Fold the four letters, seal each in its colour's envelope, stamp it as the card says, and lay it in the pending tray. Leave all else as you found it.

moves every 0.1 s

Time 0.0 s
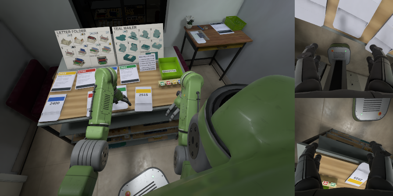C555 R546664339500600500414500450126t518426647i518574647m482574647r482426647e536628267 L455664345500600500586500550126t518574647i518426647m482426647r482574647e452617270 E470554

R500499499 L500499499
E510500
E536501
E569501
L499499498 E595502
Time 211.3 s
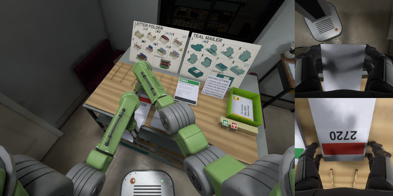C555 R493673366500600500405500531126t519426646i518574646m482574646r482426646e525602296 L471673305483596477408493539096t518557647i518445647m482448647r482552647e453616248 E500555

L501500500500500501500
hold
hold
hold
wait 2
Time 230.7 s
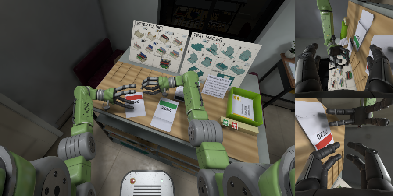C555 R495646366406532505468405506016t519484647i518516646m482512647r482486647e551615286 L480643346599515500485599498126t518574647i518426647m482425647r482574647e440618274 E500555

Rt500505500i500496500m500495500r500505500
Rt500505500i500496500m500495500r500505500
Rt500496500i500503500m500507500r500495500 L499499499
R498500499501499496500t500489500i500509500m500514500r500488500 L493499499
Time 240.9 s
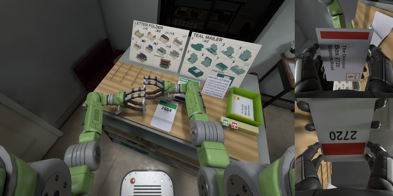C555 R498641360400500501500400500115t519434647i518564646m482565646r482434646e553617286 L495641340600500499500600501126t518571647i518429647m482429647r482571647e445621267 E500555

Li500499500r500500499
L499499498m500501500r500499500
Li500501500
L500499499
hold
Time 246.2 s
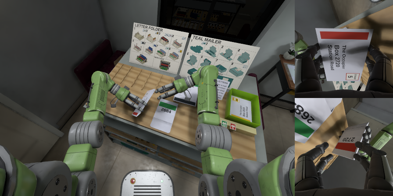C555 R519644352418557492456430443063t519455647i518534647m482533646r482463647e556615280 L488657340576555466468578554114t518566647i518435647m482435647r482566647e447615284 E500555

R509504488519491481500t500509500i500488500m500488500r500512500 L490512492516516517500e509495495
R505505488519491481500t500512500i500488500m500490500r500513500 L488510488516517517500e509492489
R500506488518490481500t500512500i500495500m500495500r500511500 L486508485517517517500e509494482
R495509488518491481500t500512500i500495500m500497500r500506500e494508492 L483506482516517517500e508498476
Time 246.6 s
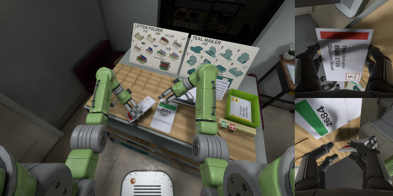C555 R522648348435576501450458424040t519467647i518522647m482521646r482475647e552620272 L484663337555576465468558575114t518566647i518435647m482435647r482566647e450613279 E500555

R492509488519491481500t500512500r500504500e493506489 L482504481516517517500e507500471
R490509487520491481500t500503499i500492498m500493499r500507498e493505486 L482504480516516517500e506504468
R489509487520491481500t500502500i500499500m500499500r500501500 L482505479516516517500
R489510487520492481500t500502500i500499500m500499500r500502500 L482505479515517517500
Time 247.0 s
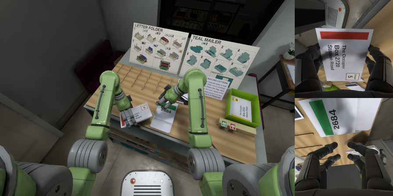C555 R519652344460590518457498410023t519477646i518517646m482517646r482483646e548624261 L474665329523595478478527594114t518566647i518435647m482435647r482566647e452615266 E500555

R490511487520492481500t500507498i500495498m500495498r500506498 L482505480515517517500
R490511488519491481500t500503500i500502500m500502500r500499500e498512482 L483505482514515515500e499516465
R490511488519491481500 L486504485511512512500
R490511488520492481500 L490502489508508509500
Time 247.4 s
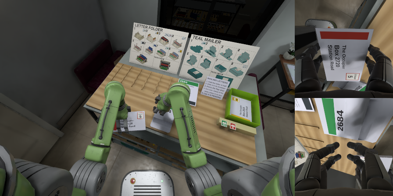C555 R515655341479591536470529409018t519482646i518516645m482516645r482485646e547632249 L467667323501600494495506600114t518566647i518435647m482435647r482566647e452622251 E500555

R491511488519492481500i500502501m500502501 L494501493505505506500
R492511489517492482500
R494509491515493485500r500499500 L500500499
R496506493511495490500
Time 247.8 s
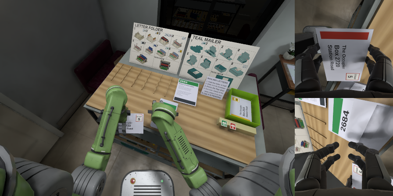C555 R512660336497581559494559419022t519481647i518519647m482519647r482482646e551637238 L465668321494600500501500600114t518566647i518435647m482435647r482566647e452624248 E500555

R497503496507497494500
hold
R500500499501500499500
hold
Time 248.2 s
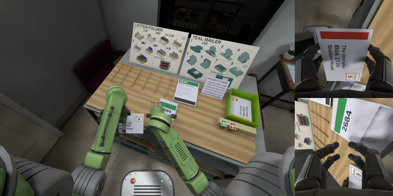C555 R511661336500577564500564423022t519481647i518519647m482519647r482481646e553638236 L465668321494600500501500600114t518566647i518435647m482435647r482566647e452624248 E500555

hold
hold
hold
R501500499
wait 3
B500498498
B499491493
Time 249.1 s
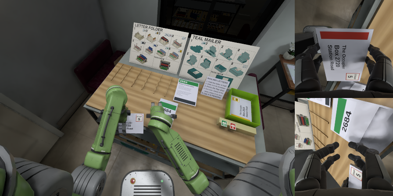C555 R511661336500577564500564423022t519481647i518519647m482519647r482481646e553638236 L465668321494600500501500600114t518566647i518435647m482435647r482566647e452624248 E500555

B498480484
B496468475
B494457466
R506500499 B493449460
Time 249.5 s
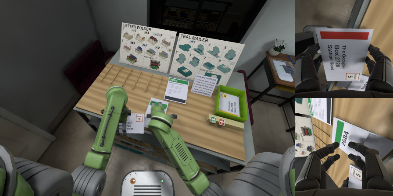C555 R513661335501577564500564423022t519481647i518519647m482519647r482481646e559638234 L467668320495600500501500600114t518566647i518435647m482435647r482566647e457624248 E500555

B492442455
Lt500488502 B491438452
B490437450
B490438450
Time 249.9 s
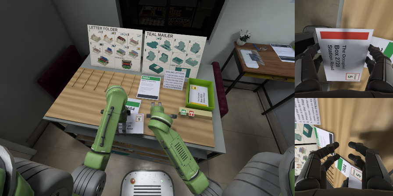C555 R511661335500577564500564423022t519481647i518519647m482519647r482481646e556638234 L465668320494600500501500600115t518566647i518435647m482435647r482566647e455624248 E500555

B490439451
B491443455
B493451460
B495459467
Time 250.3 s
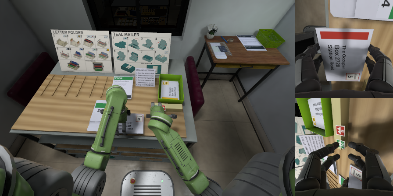C555 R511661336500577564500564423022t519481647i518519647m482519647r482481646e551638236 L464667321494600500501500600115t518566647i518435647m482435647r482566647e450624248 E500555

B496469475
B498480484
hold
hold
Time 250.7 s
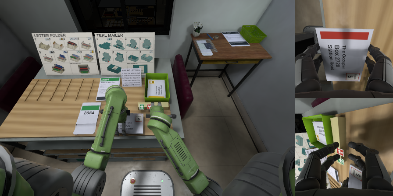C555 R510661336500577564500564423022t519481647i518519647m482519647r482481646e551638236 L464667321494600500501500600115t518566647i518435647m482435647r482566647e450624248 E500555

hold
B500499499
hold
hold
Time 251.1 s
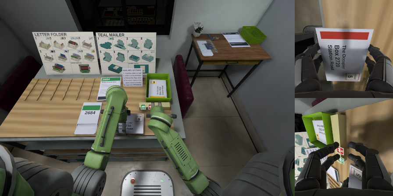C555 R512661336500577564500564423022t519481647i518519647m482519647r482481646e554638236 L466668321494600500501500600115t518566647i518435647m482435647r482566647e453624248 E500555

hold
hold
R497503501502500500500
R496506503505499500500
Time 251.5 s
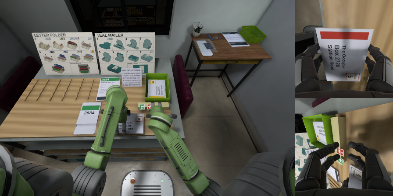C555 R511662336500576565500565424022t519481647i518519647m482519647r482481646e553638236 L465668321494600500501500600115t518566647i518435647m482435647r482566647e451624248 E500555

R496511505508499500500
R496513507510499500500
R497511508508499500500
R498507509505499500500
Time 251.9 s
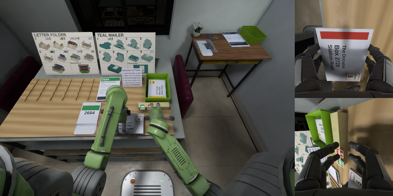C555 R510666339499569573501573431022t519481647i518519647m482519647r482481646e555640233 L465668321494600500501500600115t518566647i518435647m482435647r482566647e452624248 E500555

R499503510
R499502509
R499500505
hold
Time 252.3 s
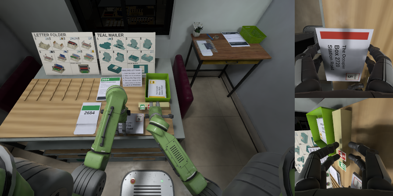C555 R509667343499567574501574433022t519481647i518519647m482519647r482481646e554641235 L465668321494600500501500600115t518566647i518435647m482435647r482566647e452624248 E500555

hold
hold
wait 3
R499499499
hold
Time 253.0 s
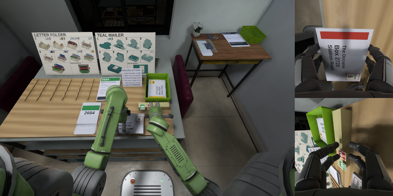C555 R509667343499567574501574433022t519481647i518519647m482519647r482481646e553641235 L465668321494600500501500600115t518566647i518435647m482435647r482566647e452624248 E500555

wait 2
Rt500505500i500495500m500495500r500505500
hold
Rt500505500i500495500m500495500
Rt500505500i500495500m500495500r500505500
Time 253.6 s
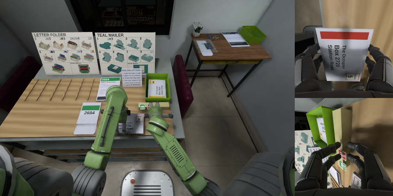C555 R509667343499567574501574433013t519486647i518515647m482515647r482485647e553641235 L465668321494600500501500600115t518566647i518435647m482435647r482566647e452624248 E500555

Rt500505500i500495500m500495500r500505500 Li500525503m500524503r500474503
Rt500505500i500495500m500495500r500505500
Rt500505500i500494500m500495500r500505500
Rt500505500i500494500m500495500r500505500
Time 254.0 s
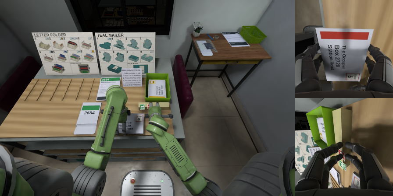C555 R509667343499567574501574433001t519492647i518509647m482510647r482491647e553641235 L465668321494600500501500600115t518566647i518435647m482435647r482566647e452624248 E500555

Rt500504500i500495500m500494500r500505500
Rt500503499i500495498m500495498r500504498
Rt500504498i500494497m500495497r500505497
hold
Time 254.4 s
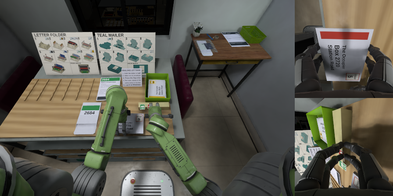C555 R509667343499567574501574433000t519494647i518507647m482506647r482493647e553641235 L465668321494600500501500600115t518566647i518435647m482435647r482566647e452624248 E500555

Rt500503498
R500499499499500500500
R500497499497500500500
R500494501494500500500
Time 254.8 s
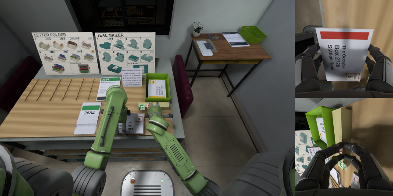C555 R509667343499569573501573431000t519494646i518506647m482506646r482493646e553641236 L465668321494600500501500600115t518566647i518435647m482435647r482566647e452624248 E500555

R500492503490500500500
R500491505487500500500 L499502499
R500490507485500500500 L499506498
R500489508485500500500i500496498 L498511497
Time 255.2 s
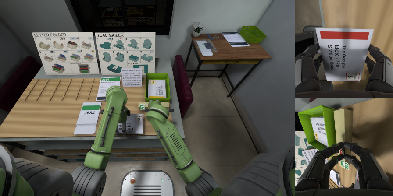C555 R509665345499578562501562422000t519494646i518506647m482506646r482493646e547638245 L465668321494600500501500600115t518566647i518435647m482435647r482566647e452624248 E500555

R500489508486500500500 L497514497500499501500
R499488505489500500500 L497514497
R496485500t500502499 L498512497
R490487491498500500500 L498509497
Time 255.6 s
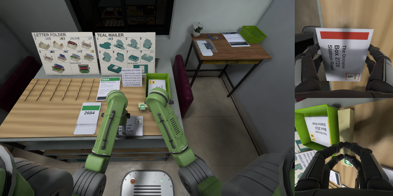C555 R509660347499588548501548412000t519494646i518507647m482506646r482493646e542634254 L464674320493600500500500600115t518566647i518435647m482435647r482566647e451627246 E500555

R481493480500500501500
R474498473500500502500
R471500469
R473503472500500502500
